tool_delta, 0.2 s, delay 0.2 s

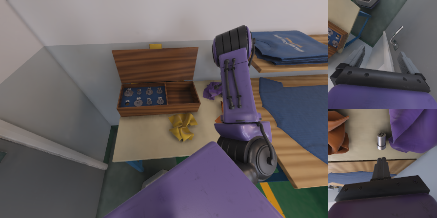R 473 556 555, 50 85 18, -34 0 94, 0. L -519 124 103, 0 100 0, -85 0 -52, 94. Base. Head -31 54. Camera 615, 0 81 58, 100 0 0

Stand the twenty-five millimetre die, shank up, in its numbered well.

R516503495504507508515 B500500500
